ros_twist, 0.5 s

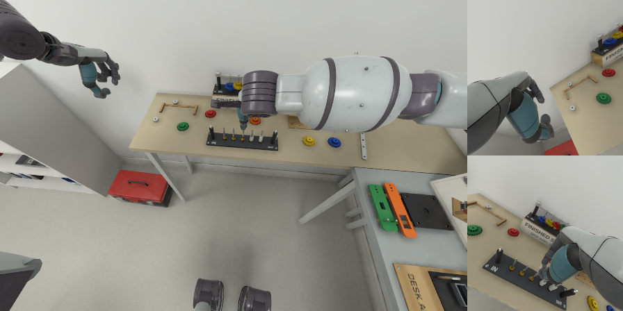R 642 41 115, 4 5 -100, 100 6 4, 0, tips 22 44 154, 24 73 155, 8 55 80. L 639 490 206, 1 1 -100, -100 -5 -1, 18, tips 24 -31 133, 26 -85 136, 9 -54 93. Base. Camera 205 11 576, 53 8 -84, 15 -99 0

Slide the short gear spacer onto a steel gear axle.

right_twist: {linear: {x: 0.001, y: -0.004, z: -0.012}, angular: {x: 0.00, y: 0.00, z: 0.00}}
right_gripper: {position: 0.000}
right_thumb: {thumb_x: 0.000, thumb_y: 0.000, thumb_z: 0.000}
right_index: {index_x: 0.000, index_y: 0.000, index_z: 0.000}
right_middle: {middle_x: 0.000, middle_y: 0.000, middle_z: 0.000}
left_twist: {linear: {x: 0.000, y: 0.000, z: 0.000}, angular: {x: 0.00, y: 0.00, z: 0.00}}
left_gripper: {position: 0.018}
left_thumb: {thumb_x: 0.000, thumb_y: 0.000, thumb_z: 0.000}
left_index: {index_x: 0.000, index_y: 0.000, index_z: 0.000}
left_middle: {middle_x: 0.000, middle_y: 0.000, middle_z: 0.000}
cmd_vel: {linear: {x: 0.000, y: 0.000}, angular: {z: 0.000}}
